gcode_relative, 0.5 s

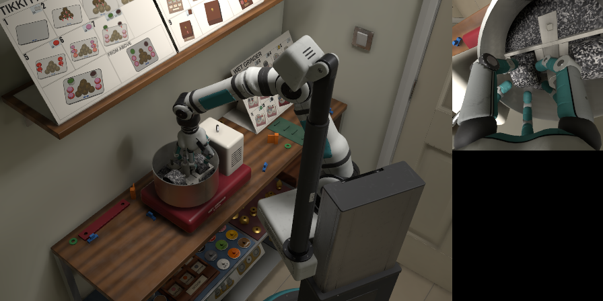R 448 326 1034, 6 -11 -99, 71 70 -4, 61, tips 0 -39 146, 34 -11 145, 21 30 146, -24 32 147, -37 -13 146. Base. Camera -821 722 2286, 68 -28 -68, -37 -93 0

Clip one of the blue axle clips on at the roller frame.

G91 G1 X-1.5 Y1.9 Z56.6 A0.0 B0.0 C0.0 S62.8
M100 (thumb) 0.0 -1.1 0.0
M100 (index) 2.4 -0.8 1.0
M100 (middle) 2.1 2.3 0.7
M100 (little) 2.1 1.5 1.0
